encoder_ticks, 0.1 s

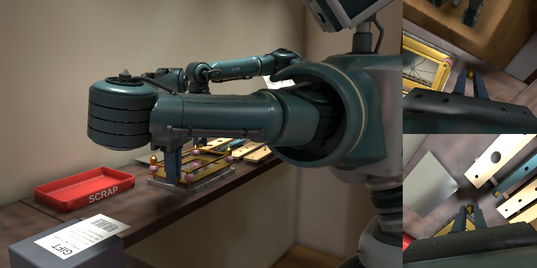R joints 102 16 -98 85 -78 87 -85, 479 -26 910, 0 0 -100, -46 -89 0, 17. L joints 105 66 -97 130 99 -91 79, 341 245 910, 1 0 -100, -27 96 -1, 17. Torso joints 297. Base. Camera -194 821 1191, 60 -76 -23, -79 -62 -2
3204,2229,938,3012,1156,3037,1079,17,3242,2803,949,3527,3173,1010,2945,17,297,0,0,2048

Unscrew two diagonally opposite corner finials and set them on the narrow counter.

3177,2239,914,3018,1132,3004,1185,10,3195,2827,932,3536,3116,1041,2797,10,297,0,0,2048
